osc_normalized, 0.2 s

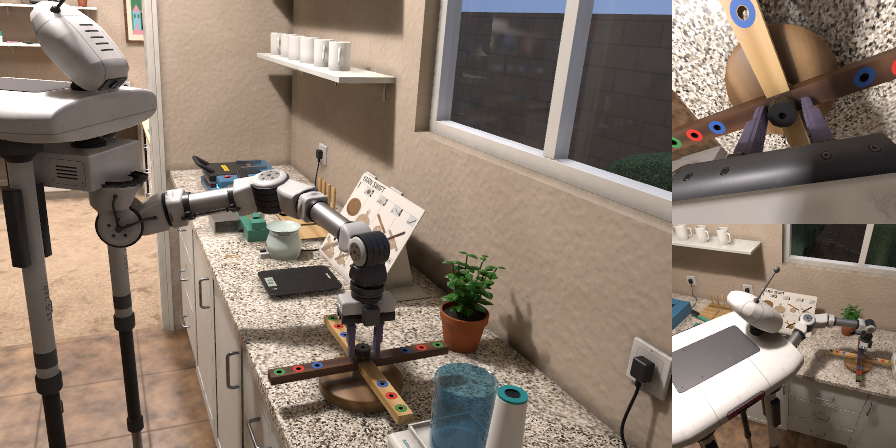R 855 -103 976, 1 0 -100, 89 46 0, 43. Base. Camera 1038 -1189 1626, -22 92 -33, 97 24 4

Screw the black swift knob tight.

[0.000, 0.000, 0.000, 0.000, 0.000, 0.000, 0.94, 0.000, 0.000, 0.000]
